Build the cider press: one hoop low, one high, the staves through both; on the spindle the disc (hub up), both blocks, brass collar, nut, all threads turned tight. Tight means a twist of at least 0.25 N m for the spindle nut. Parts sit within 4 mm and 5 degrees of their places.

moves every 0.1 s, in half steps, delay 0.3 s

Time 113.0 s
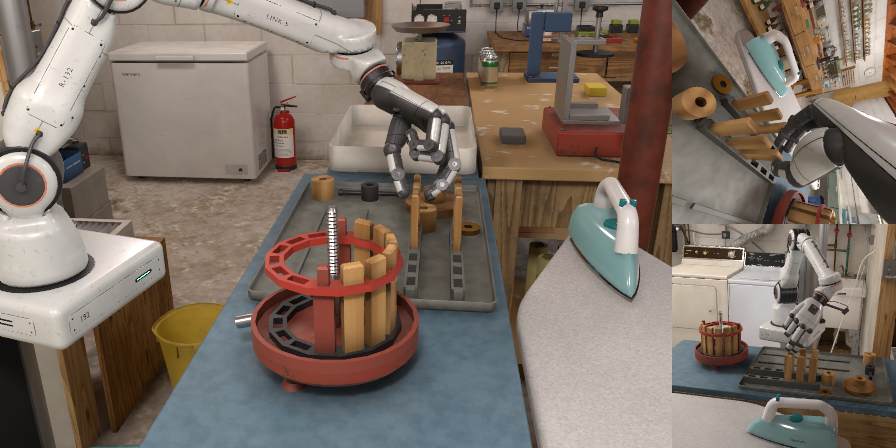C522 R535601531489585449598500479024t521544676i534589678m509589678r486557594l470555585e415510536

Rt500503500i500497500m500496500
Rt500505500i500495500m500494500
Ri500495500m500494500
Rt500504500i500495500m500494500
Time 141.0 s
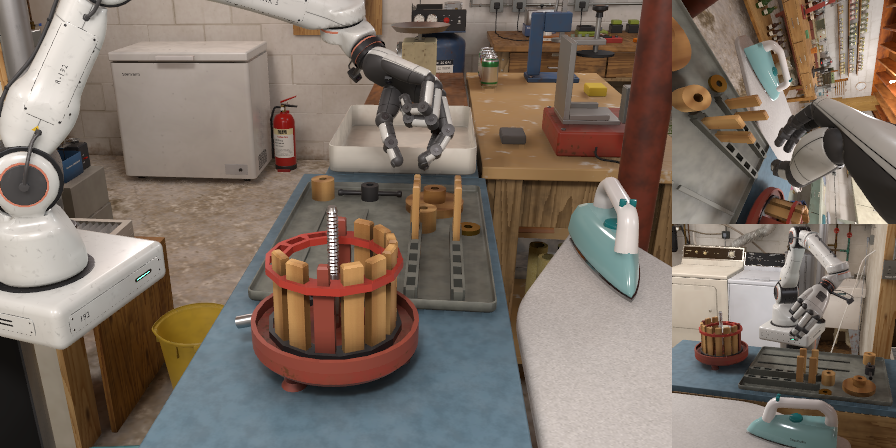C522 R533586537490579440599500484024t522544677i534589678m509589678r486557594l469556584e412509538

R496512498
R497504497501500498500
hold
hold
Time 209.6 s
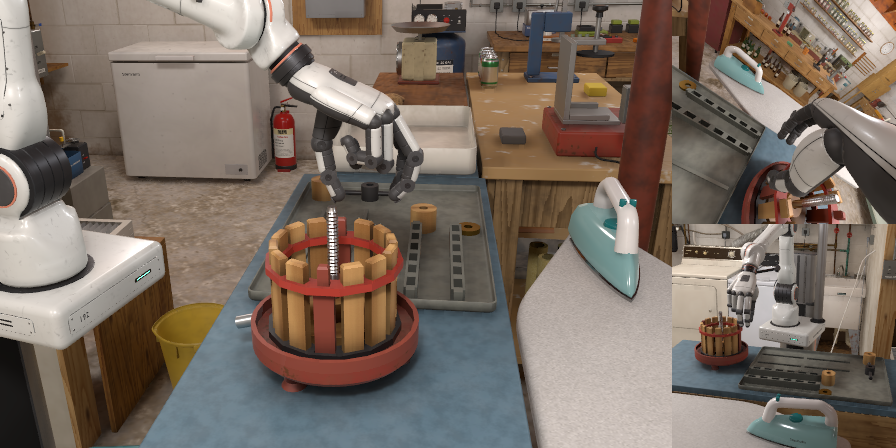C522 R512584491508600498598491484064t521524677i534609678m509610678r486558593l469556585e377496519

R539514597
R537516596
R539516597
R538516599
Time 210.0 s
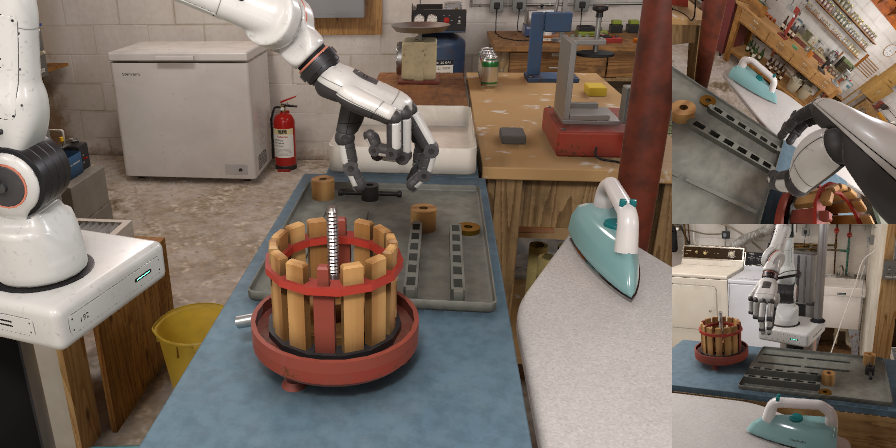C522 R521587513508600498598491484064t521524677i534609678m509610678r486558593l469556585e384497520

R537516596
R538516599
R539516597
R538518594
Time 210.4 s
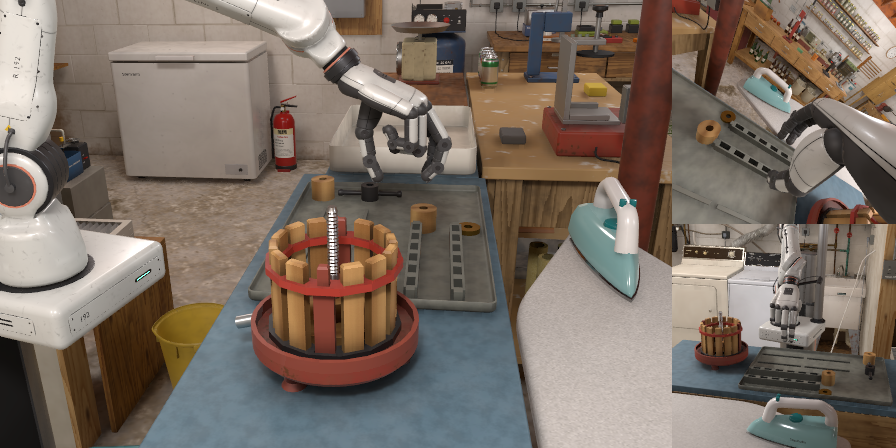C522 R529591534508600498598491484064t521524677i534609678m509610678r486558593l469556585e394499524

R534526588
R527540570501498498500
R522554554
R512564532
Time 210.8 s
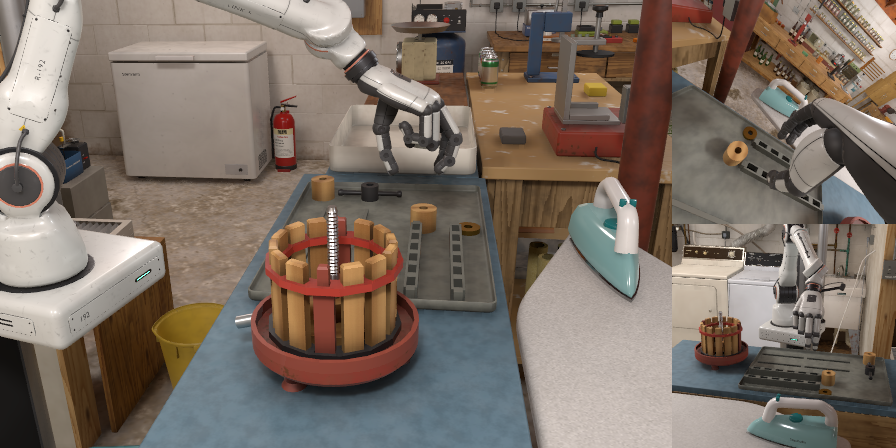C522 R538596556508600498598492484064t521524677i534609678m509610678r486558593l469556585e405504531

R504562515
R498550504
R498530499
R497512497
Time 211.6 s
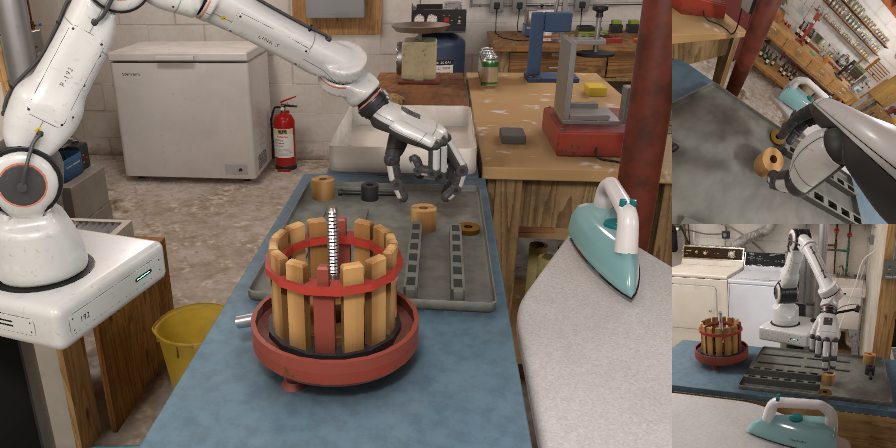C522 R542614567509600498599491485064t521524677i534609678m509610678r486558593l469556585e414510536

hold
hold
hold
R497496497
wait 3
R498514499
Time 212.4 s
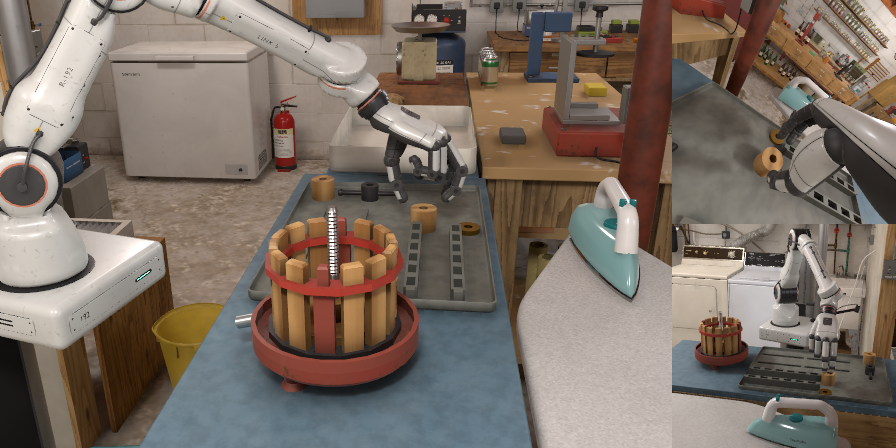C522 R542614567509600499598491485064t521524677i534609678m509610678r486558593l469556585e414509536

R498528499
R498532499
R498524499502502501500
R496518498
R496516498500500500500
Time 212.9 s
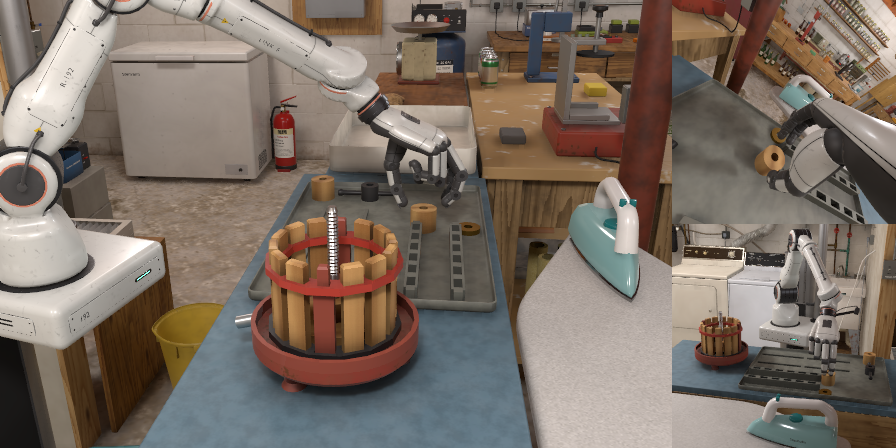C522 R542618567509600498599491485064t521524677i534609678m509610678r486558593l469556585e416511537

hold
hold
hold
Rt500504500i500498500m500497500
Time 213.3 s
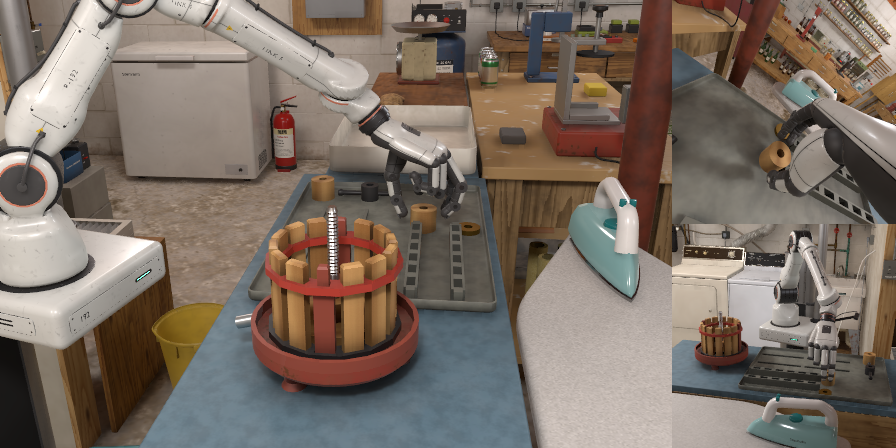C522 R542623566508600499598492485064t521524677i534609678m509610678r486558593l469556585e417512537

Rt500506500i500496500m500495500
Rt500506500i500496500m500495500
Rt500505500i500496500m500495500
Rt500504500i500496500m500495500
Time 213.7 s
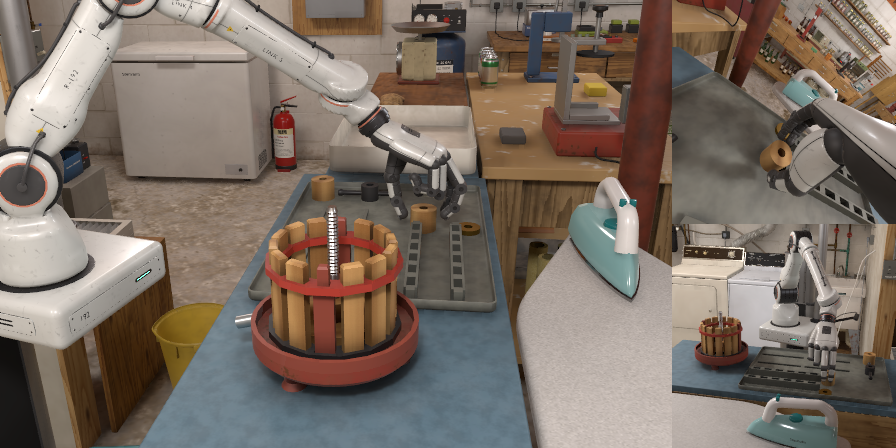C522 R542623567508600499598492485060t521526677i534608678m509608678r486558593l469556585e417512537

R498498499t500504500i500496500m500495500
Rt500504500i500496500m500495500
Rt500499500i500501500m500495500
Rt500501500i500501500m500499500
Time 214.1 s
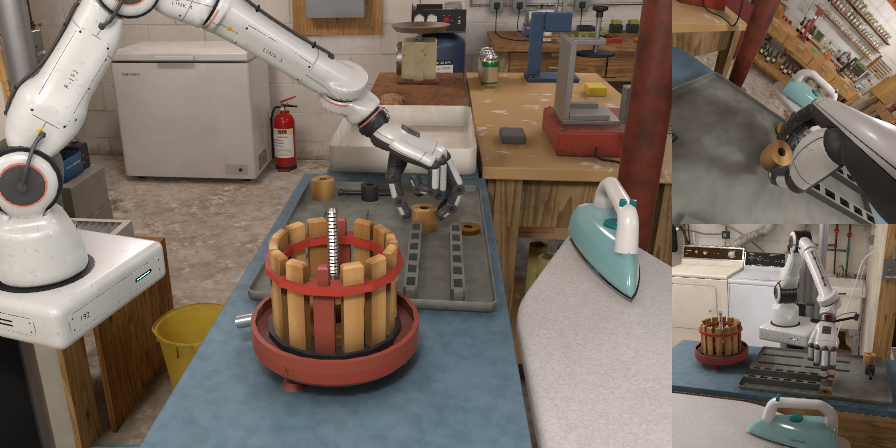C522 R542623567508600499598492485048t521532677i534602678m509601678r486558593l469556585e417512537

Rt501508499i499497500m500498499r500500499l501500499
Rt501516497i499493499m500495498r500500496l501500496
Rt501519495i499492498m500492497
R498494499t501517496r500500496l501501496
R496480498t501518496i499491498m499490497r500500496l501501496
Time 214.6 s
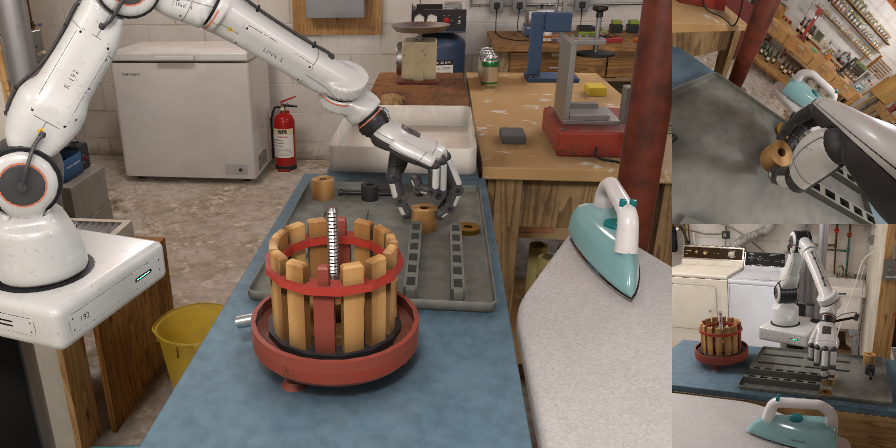C522 R542623567508600499598492485045t521533677i533601678m509598678r486558593l470556584e417512537

R496458498r500500496
R495434496i499491499r500501496l500501497
R493416490m500491497r499501496l500501497
R487406476
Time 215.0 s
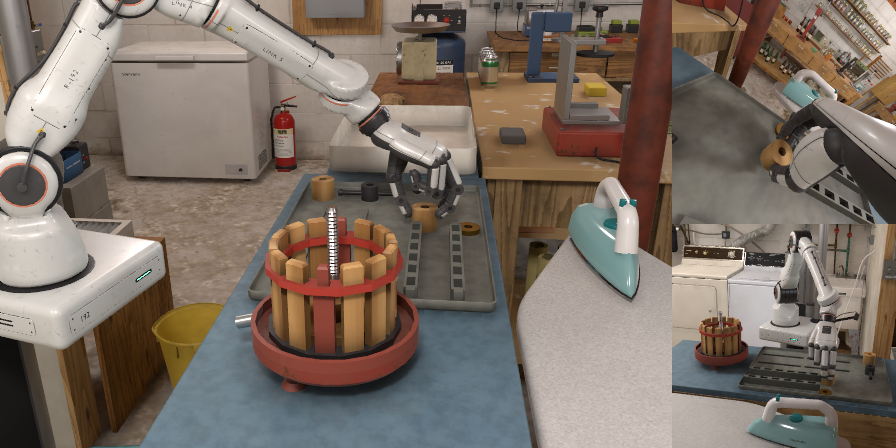C522 R542620566508600499598492485043t521535676i534600677m509598678r486557587l470557578e416511537

R481406460r499501496l500501497
R472418441
R466430425
R461446412r500502499l500501499
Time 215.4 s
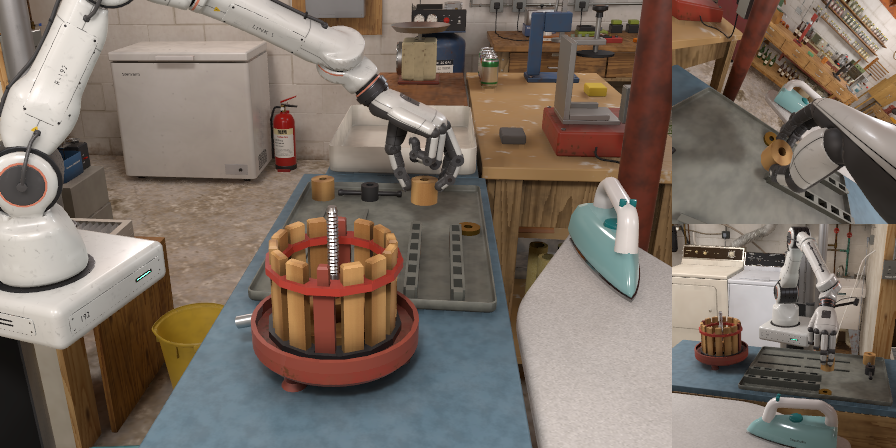C522 R541602563509600499598491485043t521535676i534600678m509598678r486558583l470558575e407505533

R459460407
R459468407
R458468404
R456466403
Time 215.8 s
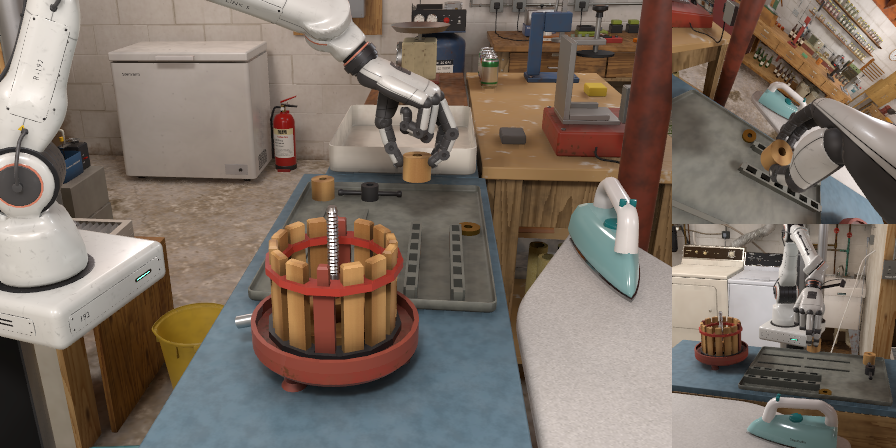C522 R534589546509600499598491485043t521535676i534600678m509598678r486560580l469560573e395500526

R457468406
R458468404
R460468405
R458468404
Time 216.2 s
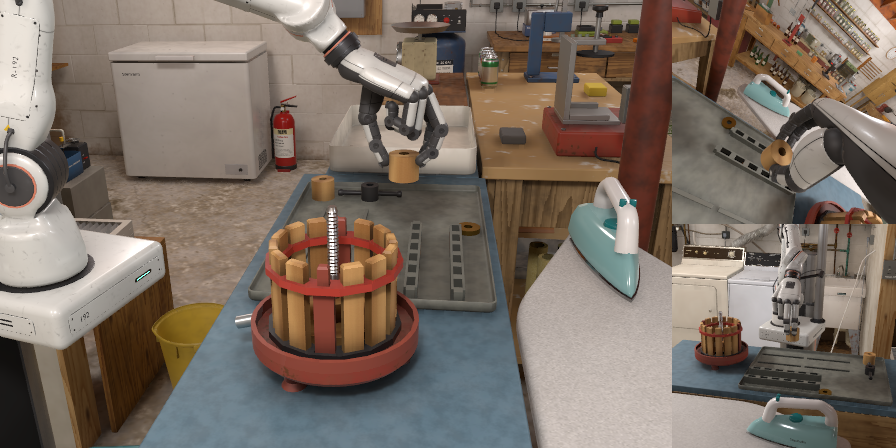C522 R527583528509600499598491485043t521535676i534600678m509598678r486560580l469560572e387498522

R457470406
R456468403
R458468404
R458468404
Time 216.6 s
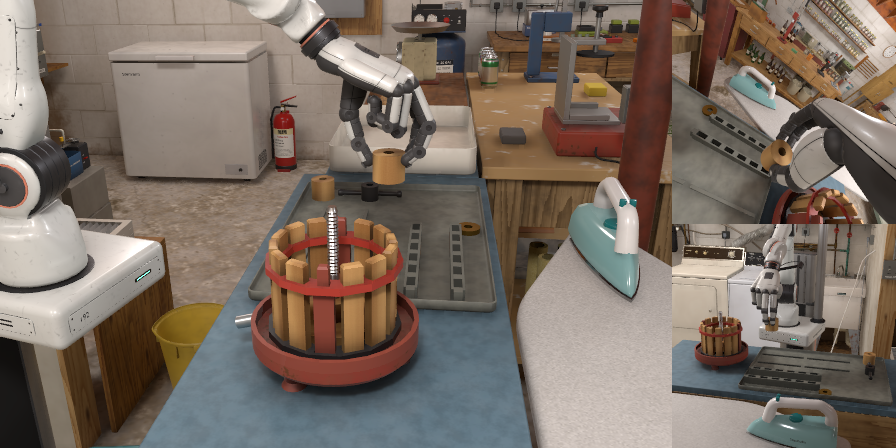C522 R519576508509600500598491485043t521535676i534600678m509598678r486560580l469560572e378496520

R459470407
R458468404
R458468404
R460470405
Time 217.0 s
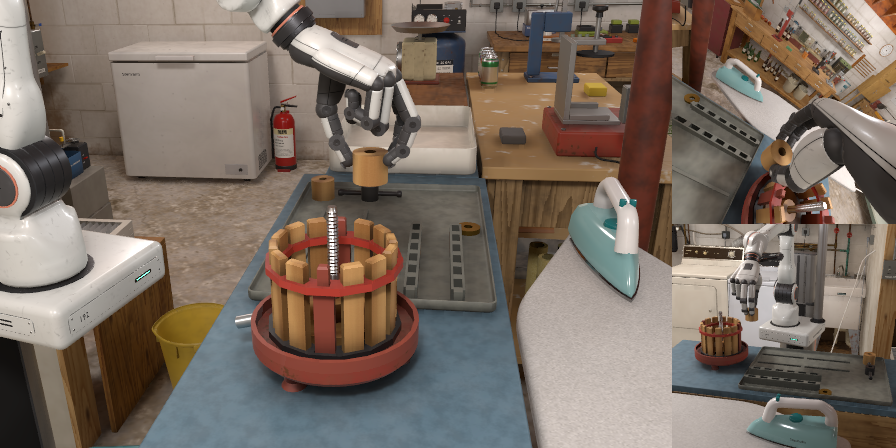C522 R509569484509600500598491485043t521535676i534600678m509598678r486560580l469560572e373496519

R463472413
R470484431
R480500458
R489516480
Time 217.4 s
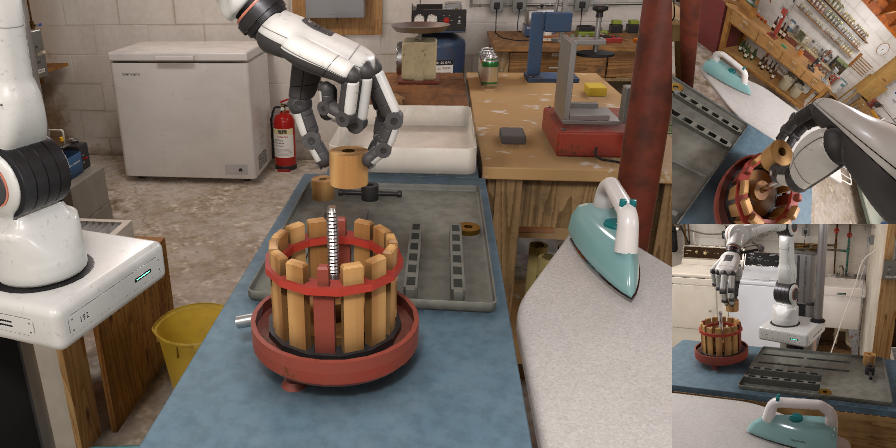C522 R501563463509600499598491485043t521535676i534600678m509598678r486560580l469560572e374496518

R496522494
R498516499
hold
hold
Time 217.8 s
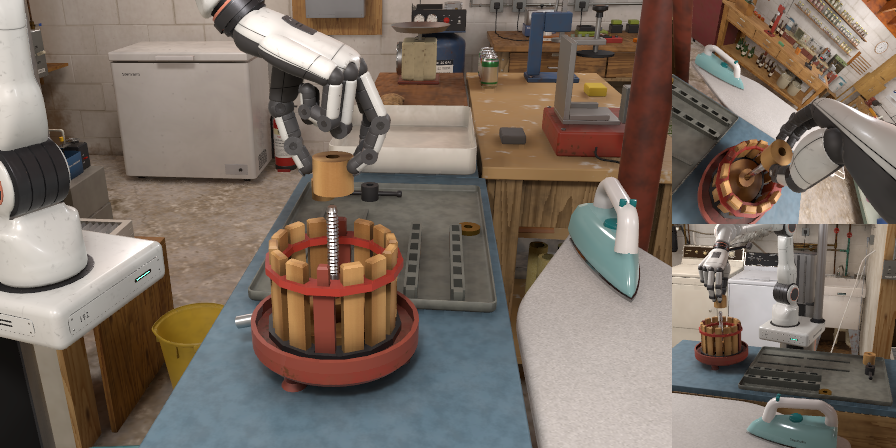C522 R498564455508600500598492484043t521535676i534600678m509598678r486560580l469560572e376496516

hold
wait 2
R499498502
hold
R499500502t500517496r500501499
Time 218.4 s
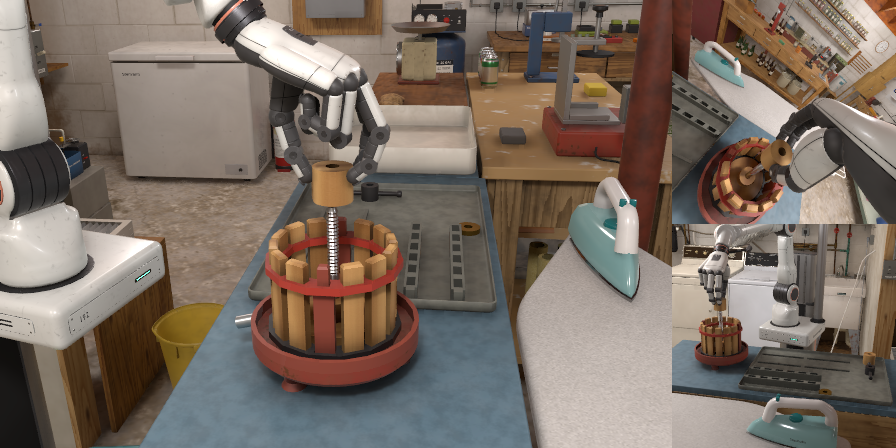C522 R498565455508600499598492484043t521535676i534600678m509598678r486560580l469560572e376496516

hold
hold
hold
R496504500501500498500
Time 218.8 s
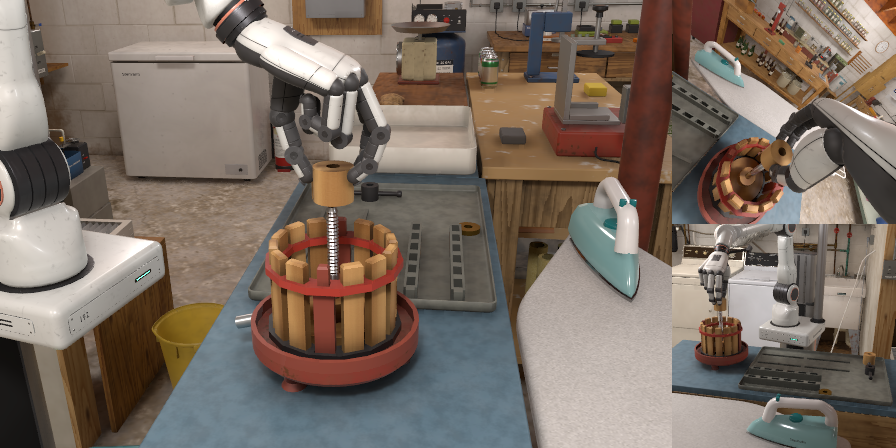C522 R498565455508600499598492484043t521535676i534600678m509598678r486561579l469560572e376496516

R494512499
R494518499503500499500
R496518500
R498512499
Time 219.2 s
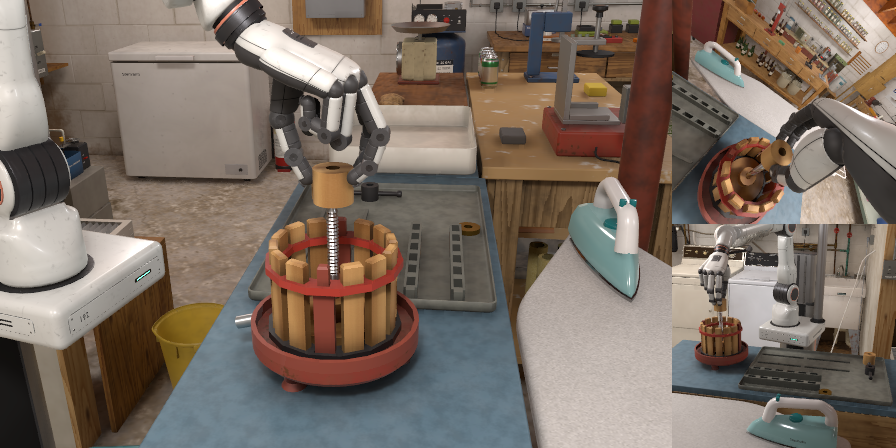C522 R498566455509600499598491484043t521535676i534600678m509598678r486561579l469560572e376496516

hold
hold
hold
hold
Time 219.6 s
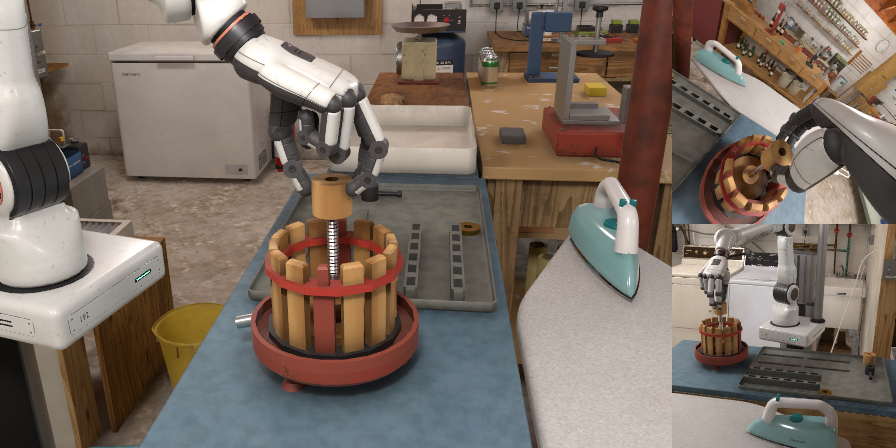C522 R497569455509600500598491484043t521535676i534600678m509598678r486561579l469560572e376496516

R497520501
R498544499
R500562500
R498570499
R497576501
R497572501
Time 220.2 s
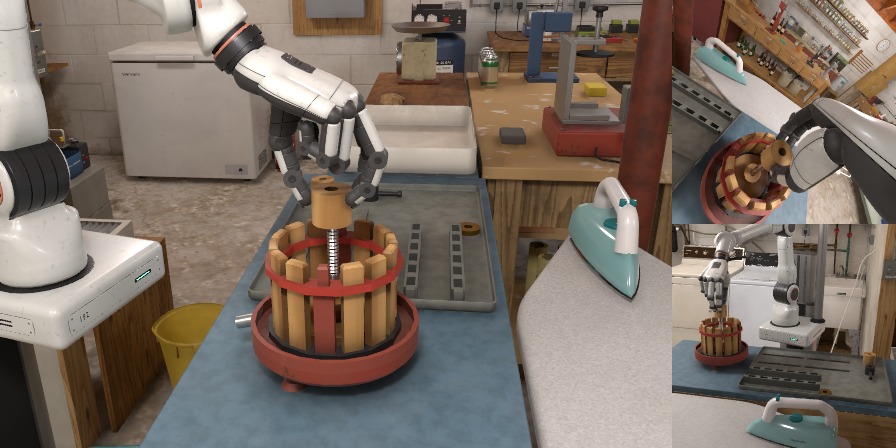C522 R497576455509600500598491484043t520535676i534600678m509598678r486561579l469560572e377497515

R497560501
R498546499
R498532499
R497524501
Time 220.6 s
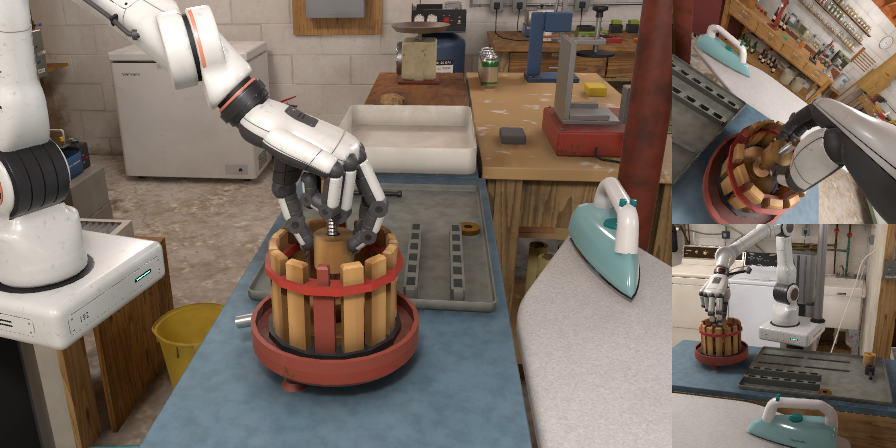C522 R497592455508600501598492484043t520535676i534600678m509598678r486561579l469560572e380497513

R499510502
hold
hold
hold
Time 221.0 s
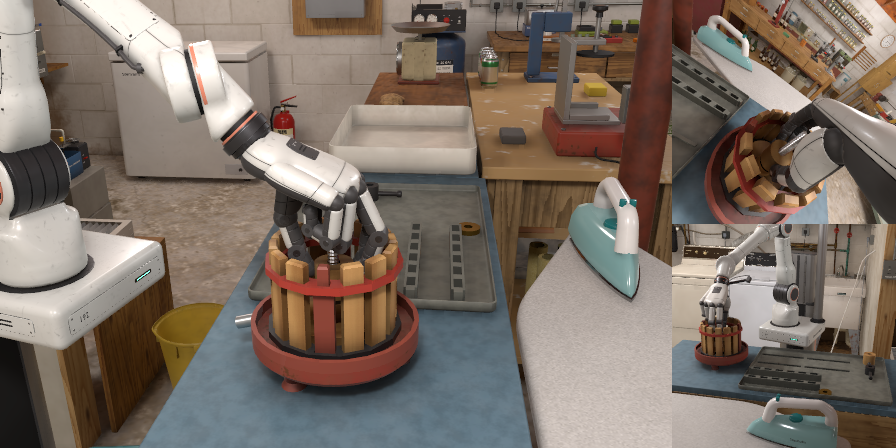C522 R497599455509600501598492484043t520535676i534600678m509598678r486561579l469560572e382497512

Rt501509499i499496499m500496499
Rt500501500i500500501m500499500
Rt500499500i500501500m500501500
Rt500499500i500502500m500502500
Rt500499500i500502500m500502500
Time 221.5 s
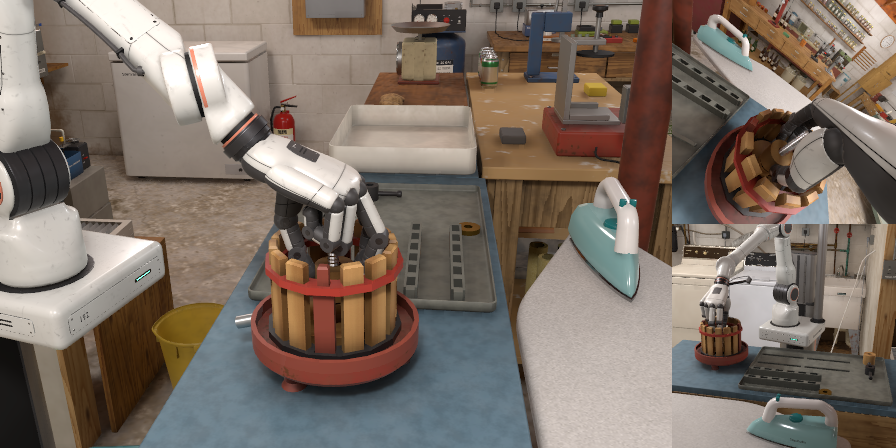C522 R497599455509600500598491484044t520534677i534600678m509598678r486561579l469560572e382497512

Rt500498500i500503500m500503500
Rt500494500i500505500m500506500r500498505l501497503
R498500499t501495500i500503500l500498504
Rm500506500r500496506l501497508
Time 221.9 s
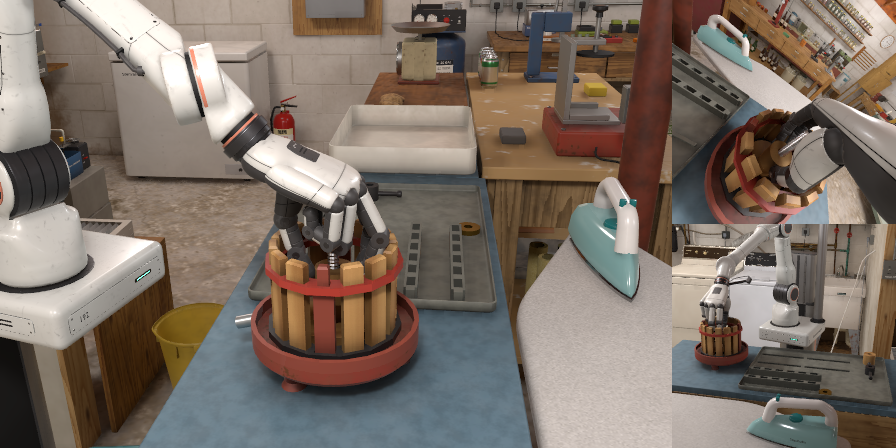C522 R497599455509600500598491484048t520532677i534602678m509600678r486561579l469560572e382497512

Rm500506501r500498508l500499505
Rm500507501l501500503
Rm500508501r500501505l501500502
Rm500509501r500500503l501500502
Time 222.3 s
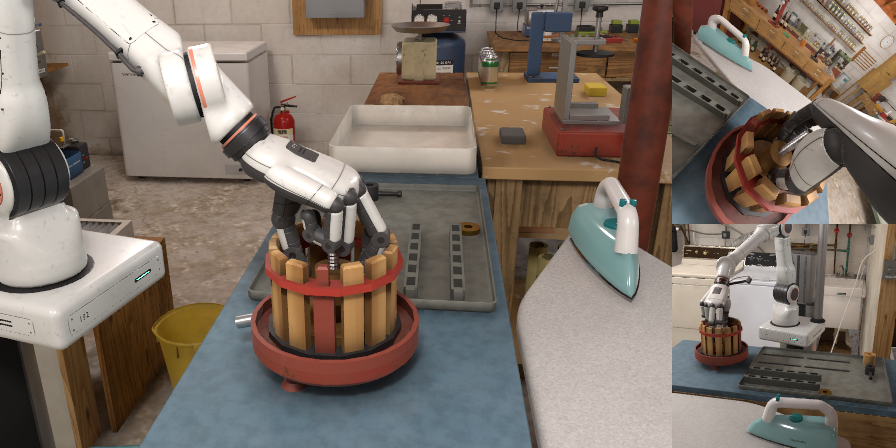C522 R497599455509600500598491484055t521528677i534606678m509602677r486558585l469557577e382497512

Rt500498500r500500503l500500502
Rt501497500m500510501l500500502
hold
R500484500t501496500m501511502l501499502
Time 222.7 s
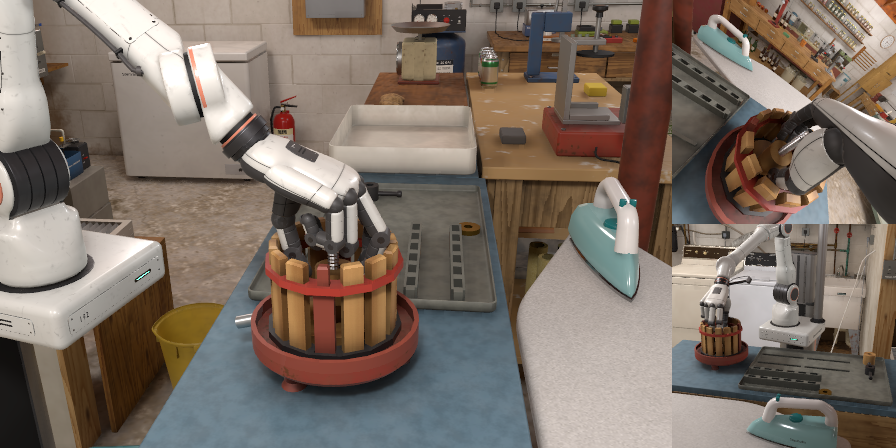C522 R497599455509600500598491484054t521529677i534606678m509603677r486557593l469556582e382497512

R500460500
R501436498t500498500m500510502
R500428500t499501500m500504500
R498426504m500496499
R497434507m500493499
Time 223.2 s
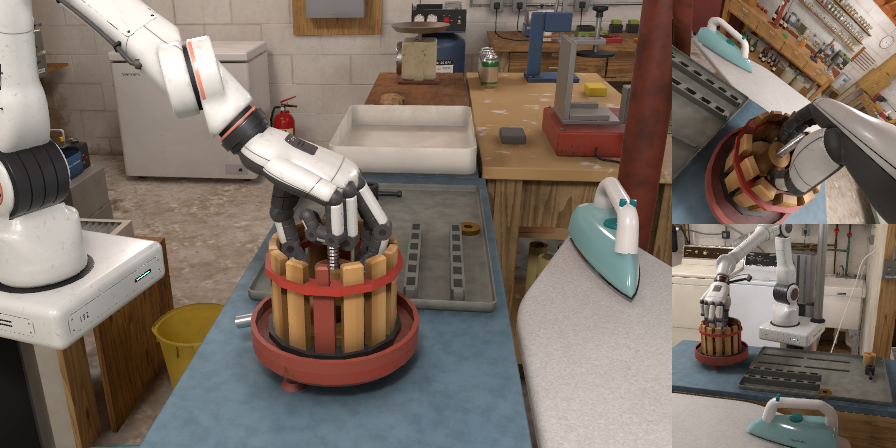C522 R497593455509600500598491484062t522525677i534606678m510612679r486557594l470555585e380497513

R497456521500502500500t500498500i500503499m500496499
R499484546500506500500i500503500
R499506574500510500500
R497512593500512500500i500501500
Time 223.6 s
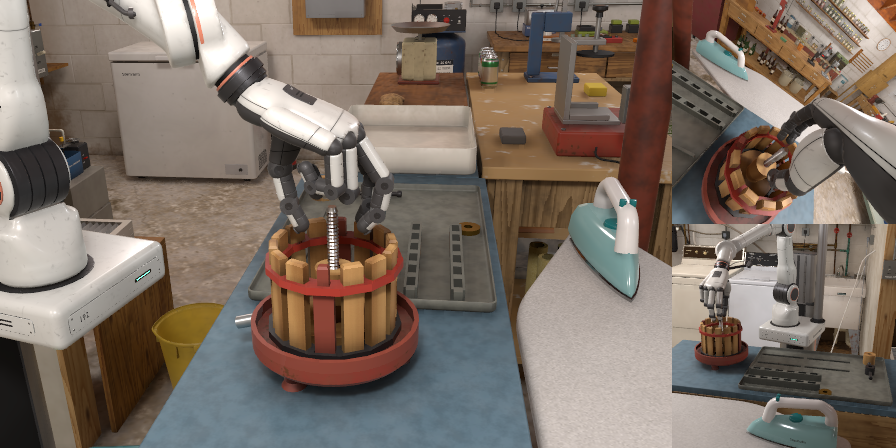C522 R497579456509600500598491484060t521526677i534606678m509609678r486557594l470555585e376496516

R496514604500514500500
R496516604500514500500
R498516600502514501500
R499514598502514501500
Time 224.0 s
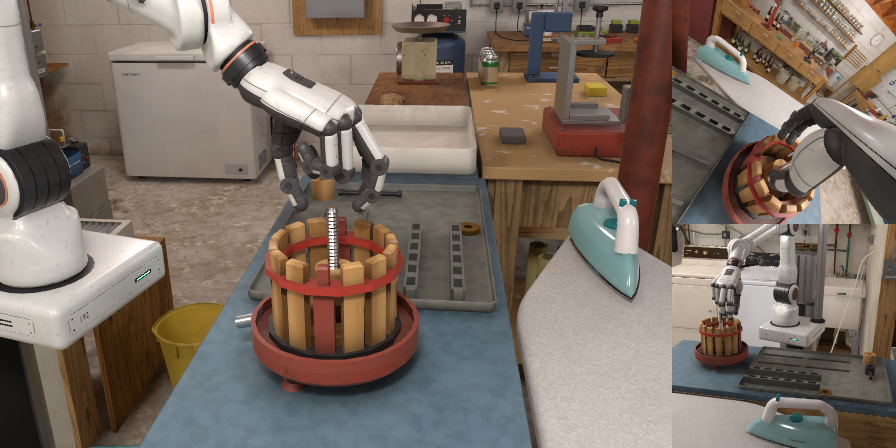C522 R497580470509600499597491477063t521524677i534609678m509609678r486557594l470555585e369496521

R499514598502514501500
R498514600502514501500
R497516602502514501500
R497516602502512501500
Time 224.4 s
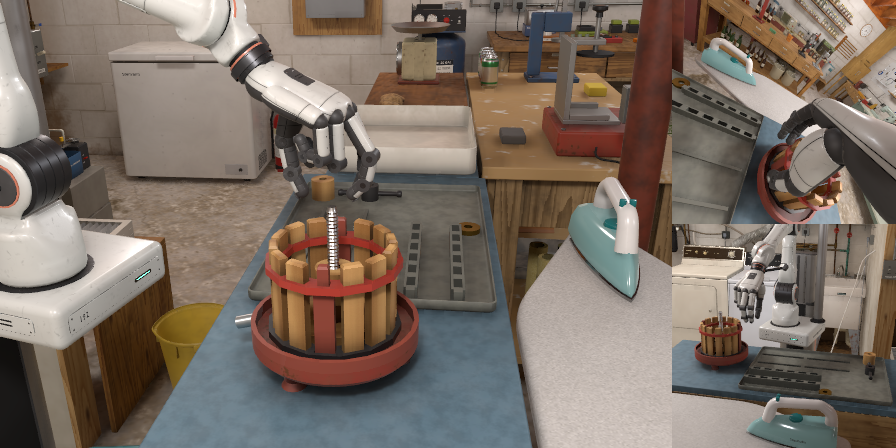C522 R496583495509600498593491465063t521524677i534609678m509609678r486557594l470555585e359497523

R497518607502514501500
R498518609502514501500
R499518607502514501500
R498518605503514503500
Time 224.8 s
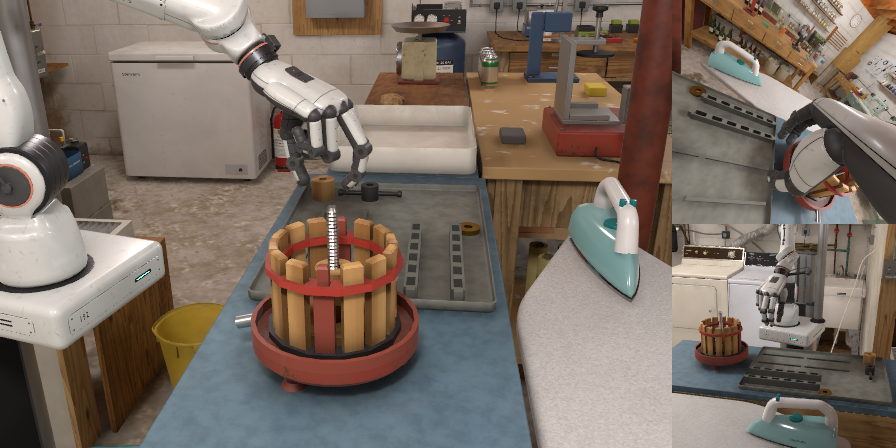C522 R495587517509600496589490456063t521524677i534609678m509609678r486557594l470555585e359497519

R499518607503514503500
R499518607503514503500
R498518605504514502500
R497520607502514501500
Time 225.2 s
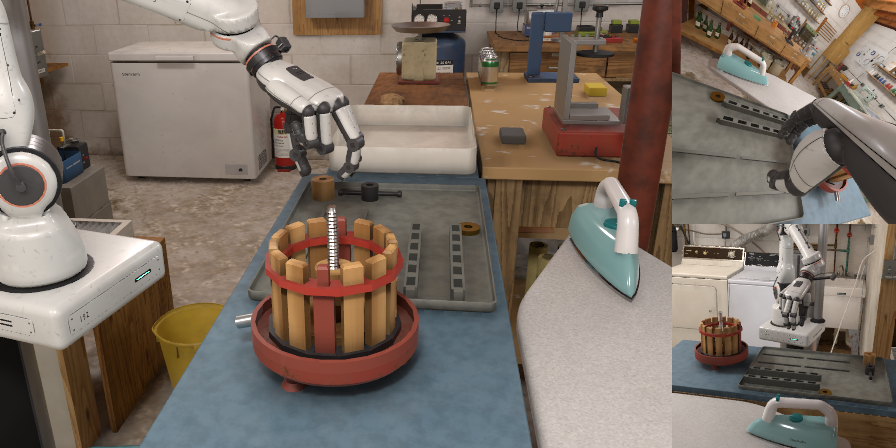C522 R494590538509599495584490447063t521524677i534609678m509609678r486557594l470555585e366496520

R498518605501514503500
R497518607503514503500
R497518607503514503500
R499518603503514503500
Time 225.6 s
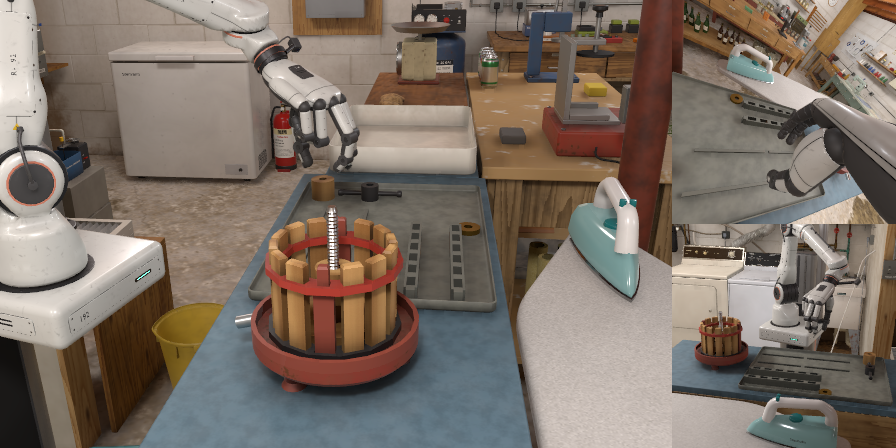C522 R494594562509599494578489438063t521524677i534609678m509609678r486557594l470555585e379497527

R498520605504514502500
R497520607504514502500
R498518605501514503500
R500524597501512503500
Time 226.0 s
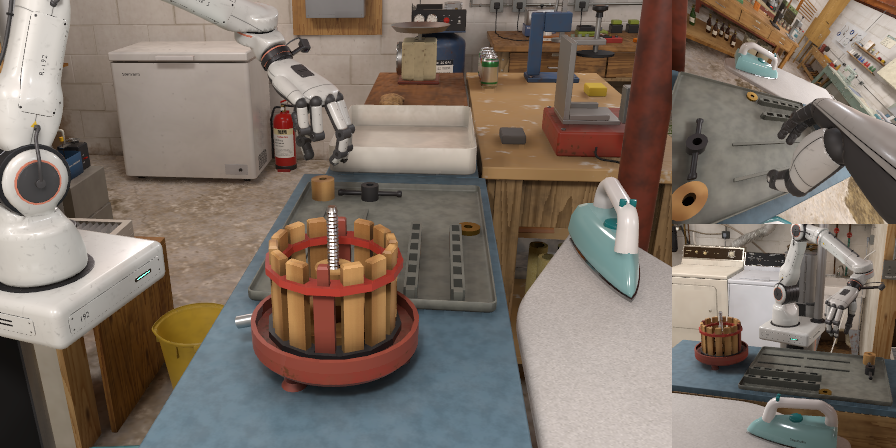C522 R493598588507600493569490428063t521524677i534609678m509609678r486557594l470555585e394503546

R499534583504510502500
R498546556504506502500
R500554529502504501500
R500546509
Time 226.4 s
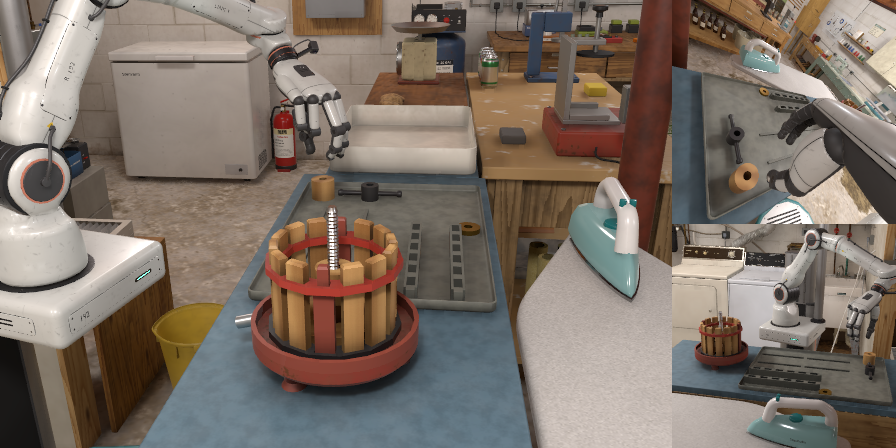C522 R492603611506599492561490422063t521524677i534609678m509609678r486557594l470555585e403514563

R500530500
R499510497
R499502497
hold
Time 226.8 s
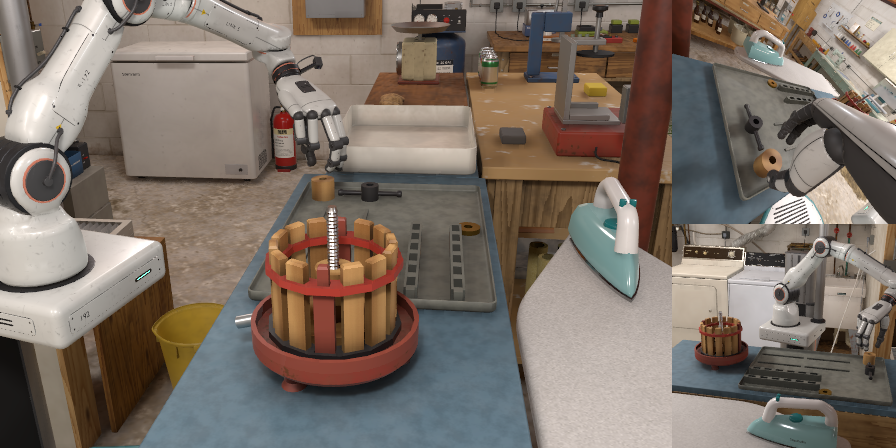C522 R492613617505600492559490420063t521524677i534609678m509609678r486557594l470555585e405518568

hold
hold
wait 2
R499498497
R500498496
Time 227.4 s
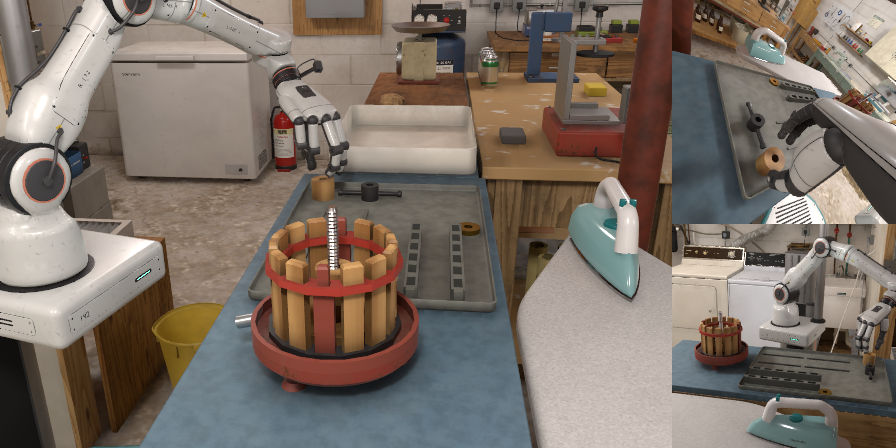C522 R492614617505600493559491420063t521524677i534609678m509609678r486557594l470555585e405518567

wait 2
R498502499
R497514497
R496526494
R496530494
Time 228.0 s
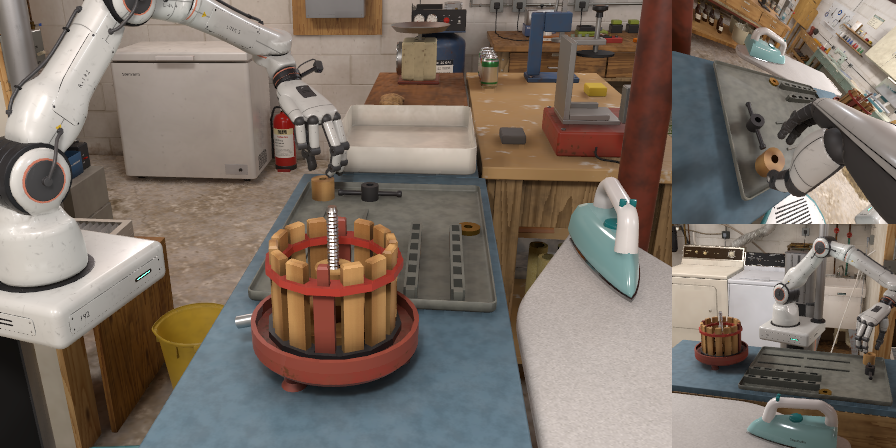C522 R492614616505600493559491420063t521524677i534609678m509609678r486557594l470555585e405518567

R497524497
R498518499
R498514499
R499508497
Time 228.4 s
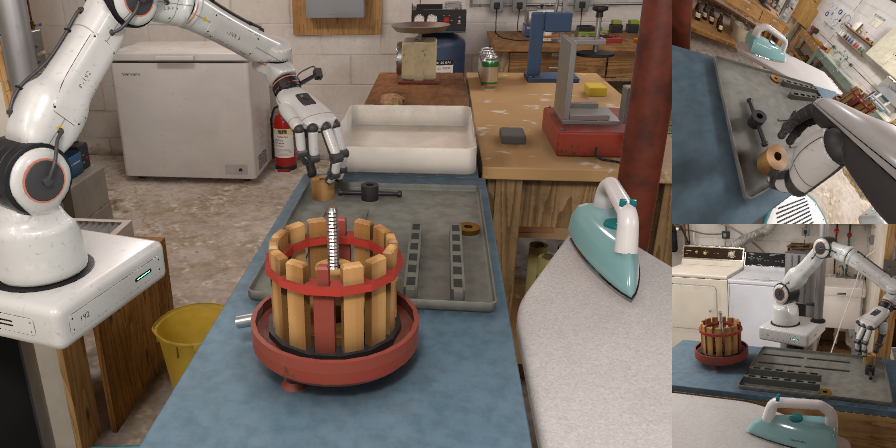C522 R491620616505600492559491420063t521524677i534609678m509609678r486557594l470555585e406519568

R499502497
hold
Rt500503500i500497500m500497500
Rt500505500i500495500m500495500
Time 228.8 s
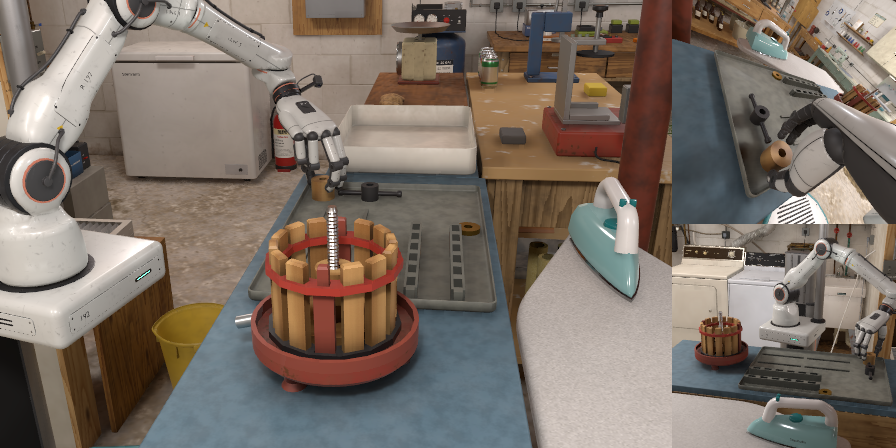C522 R491623616505600493559491420063t521524677i534609678m509609678r486557594l470555585e407520569

Rt500505500i500495500
Rt500504500i500495500m500495500
Rt500504500i500495500m500495500
Rt500504500i500495500m500495500
Rt500504500i500495500m500495500
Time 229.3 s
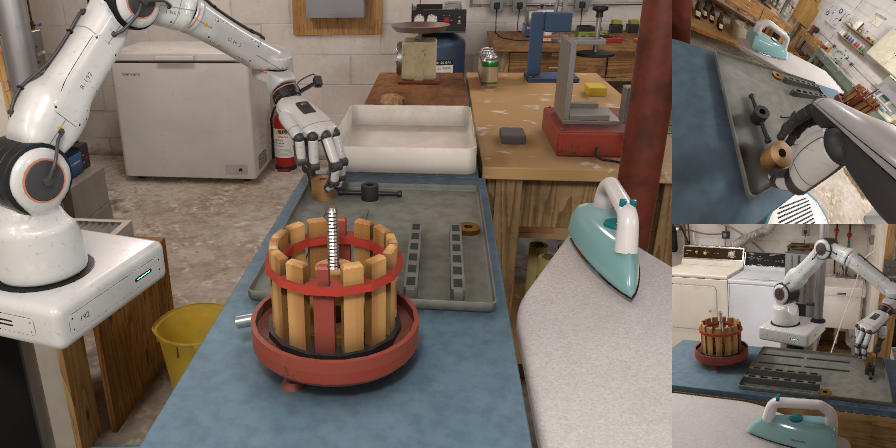C522 R491623616505600493559491420054t521529677i534604678m509604678r486557594l470555585e406520569

Rt500499500i500495500m500495500
Rt500499500i500501500m500495500
Rt500506499i499499500m500499500r500500499
Rt501514498i499495499m499498499r500500496l500501497
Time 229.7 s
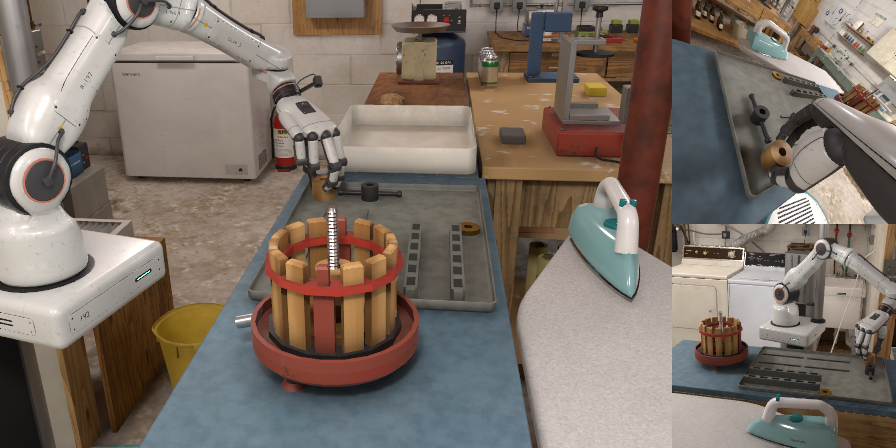C522 R491623616505600493559491420045t521532677i534599678m509598678r486557594l470555585e406520569

Rt501520496i499491498m499495498l501500496
R498496499m499493497r500500496l501501496
R499480497t501518496i499489497m500492497r500500496l501501496
R499464497r500500496
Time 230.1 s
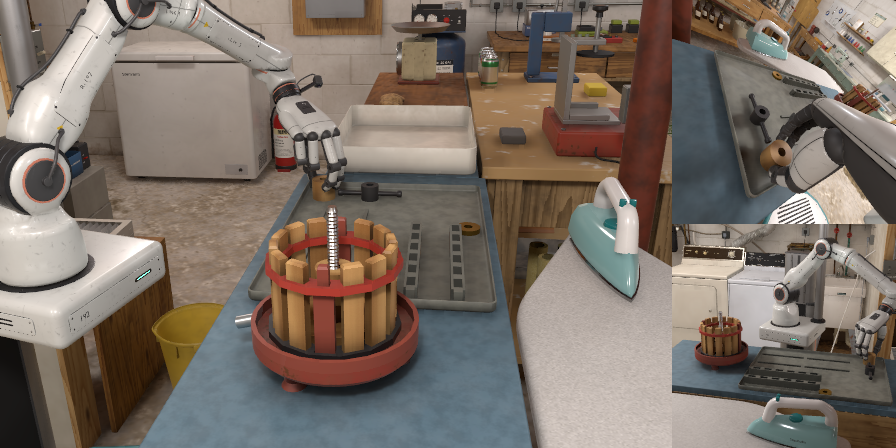C522 R491623616505600493559491420042t521534677i533598678m509596678r486557592l470556583e406520569

R499458488i499489498r500501496l500501497
R498462475500498500500m500493498r499501496l500501497
R500466447
R500466419500496500500t502518496r499501496l500501497
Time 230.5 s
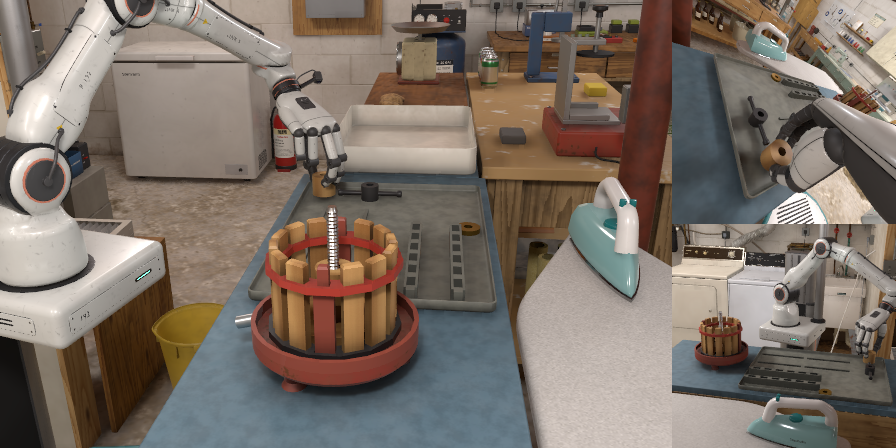C522 R491618616505600493559491420041t521535676i534598678m509595677r486557587l470557578e405518567

R501464402500496500500
R500462399500496500500l500501497
R500464399498496499500r500502498
R500464394498496499500
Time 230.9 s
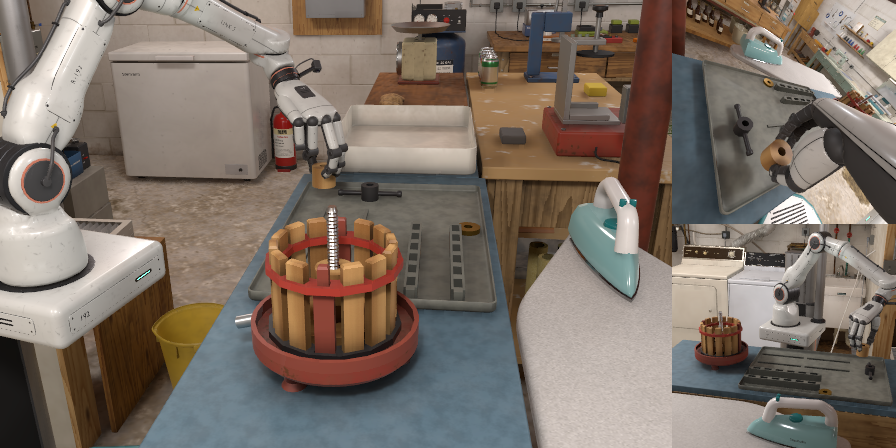C522 R492612605505600493561491421041t521535677i534598678m509595677r486558583l469558575e402511559

R500464399498496499500
R500462399498496499500r500502499
R501462397
R501464397498498499500
